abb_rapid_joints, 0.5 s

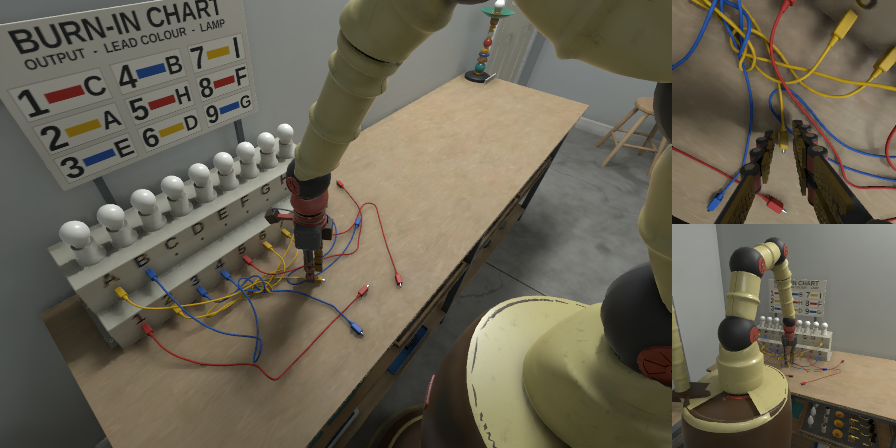R joints 17 21 42 92 0 25 145, 524 -150 42, 0 0 -100, 31 -95 0, 23. Torso joints 221. Base. Camera 279 290 688, 28 -66 -70, -91 -41 2
MoveAbsJ [17.0,20.7,41.9,92.1,0.2,24.8,144.9], vmax, fine, tool0;
g_MoveTo 23.5;
Set_torso [221.2];
Set_base [0.0,0.0,0.0];

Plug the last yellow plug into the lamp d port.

MoveAbsJ [17.0,22.9,42.9,91.0,0.7,22.5,145.0], vmax, fine, tool0;
g_MoveTo 0.0;
